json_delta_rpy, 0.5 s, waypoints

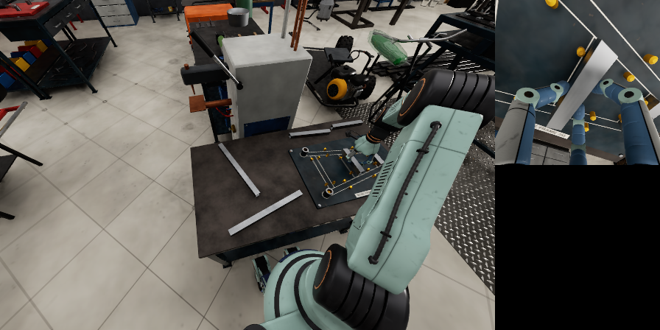R 368 -428 857, 0 0 -100, -1 -100 0, 32, tips 0 -21 148, 22 14 147, -21 14 147. Base. Camera 42 192 1510, 54 -14 -83, -25 -97 0

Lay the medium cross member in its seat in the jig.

{"arm": {"position": {"x": 1.2, "y": 0.2, "z": -12.5}, "rotation": {"roll": -0.5, "pitch": 0.1, "yaw": 0.5}, "grip": 0.12, "thumb": {"thumb_x": 0.0, "thumb_y": 16.0, "thumb_z": -7.4}, "index": {"index_x": -5.8, "index_y": -11.3, "index_z": -3.5}, "middle": {"middle_x": 3.3, "middle_y": -10.3, "middle_z": -2.7}}}
